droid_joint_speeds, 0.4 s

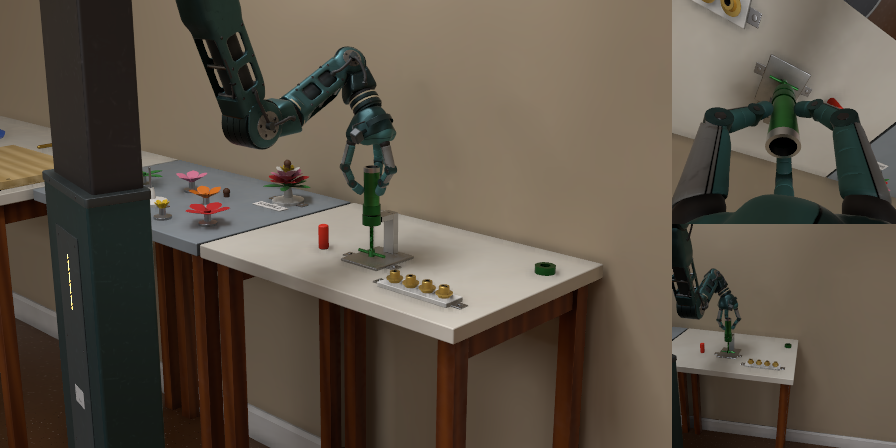R joints -15 14 100 -44 -111 -102, 451 22 158, 0 -1 -100, -16 99 -1, 30, tips 0 -24 152, 20 11 152, -20 12 153. Torso joints 801. Base. Camera -654 -1651 663, 50 82 -28, 85 -52 -1

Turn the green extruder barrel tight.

[0.11, -0.31, 0.43, 0.57, 0.92, -1.40, 0.78, 0.000, -0.003, 0.000, 0.005, 0.002, 0.002, -0.001, 0.001, 0.001, 0.000, 0.000, 0.000, 0.000]
